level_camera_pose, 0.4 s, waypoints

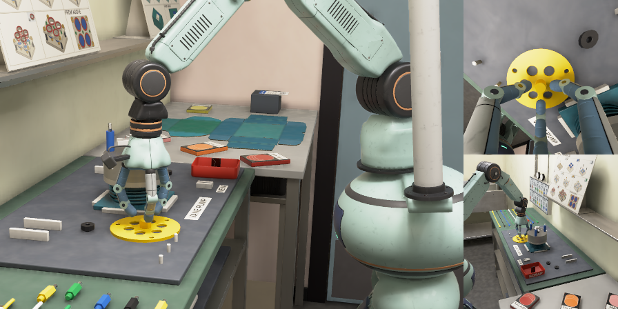R -153 415 1188, -1 100 0, -33 0 94, 35, tips 0 -26 146, 22 13 147, -22 13 147. Base. Camera 465, 1 24 97, 100 -3 0
R462604547499600500467500594035t500500500i500500500m500500500 B500500500

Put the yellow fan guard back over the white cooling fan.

R462608547499600500467500594035i500501500
